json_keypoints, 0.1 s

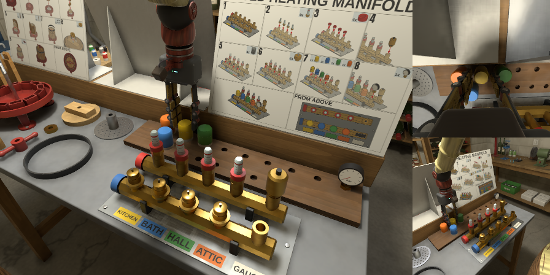R 664 -145 926, -1 0 -100, -26 -97 0, 46. Base. Camera 86 -332 1322, 78 17 -60, 21 -98 -2
{"arm": {"points": [665.1, -144.9, 1045.6, 673.0, -113.3, 925.6, 655.7, -176.7, 925.7]}, "base": [0.0, 0.0, 0.000]}

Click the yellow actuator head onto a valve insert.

{"arm": {"points": [664.2, -144.6, 1039.6, 669.6, -123.1, 919.6, 657.9, -166.3, 919.7]}}
